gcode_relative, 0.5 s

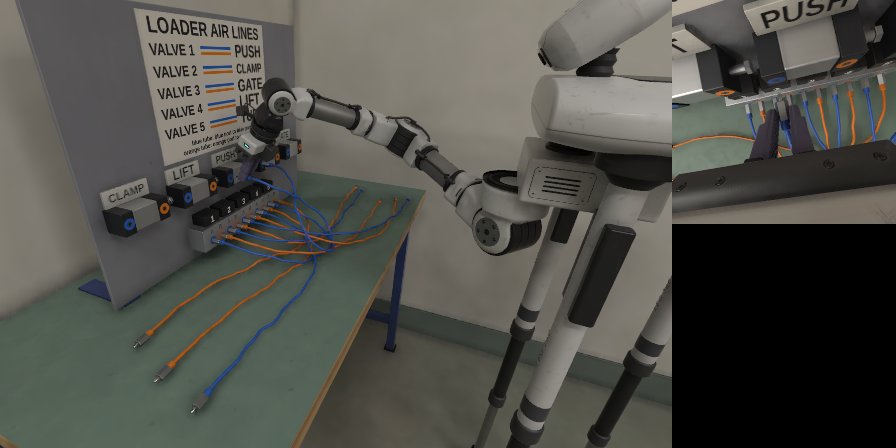R 861 64 217, 49 1 -87, 2 -100 0, 14. Base. Camera 304 758 503, 36 -82 -44, -91 -41 2

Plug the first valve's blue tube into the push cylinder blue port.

G91 G1 X4.5 Y1.4 Z-5.9 A0.0 B0.0 C0.0 S0.3
